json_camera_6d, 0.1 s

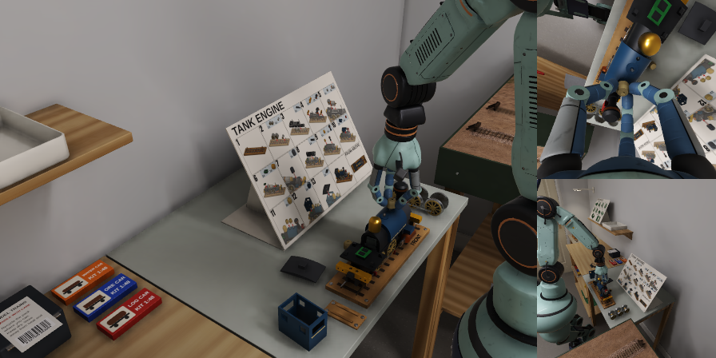R 250 40 1068, 0 83 55, -79 -34 51, 14, tips 0 -22 147, 10 7 147, -9 7 147. Base. Camera 744, -3 -85 -52
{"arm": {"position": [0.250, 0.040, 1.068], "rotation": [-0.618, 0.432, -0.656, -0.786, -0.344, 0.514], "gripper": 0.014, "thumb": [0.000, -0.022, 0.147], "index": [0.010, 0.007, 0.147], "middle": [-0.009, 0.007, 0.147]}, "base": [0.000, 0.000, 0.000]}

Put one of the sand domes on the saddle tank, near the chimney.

{"arm": {"position": [0.250, 0.044, 1.070], "rotation": [-0.618, 0.432, -0.656, -0.786, -0.344, 0.514], "gripper": 0.000, "thumb": [0.000, -0.013, 0.144], "index": [0.009, 0.001, 0.146], "middle": [-0.007, 0.002, 0.145]}, "base": [0.000, 0.000, 0.000]}
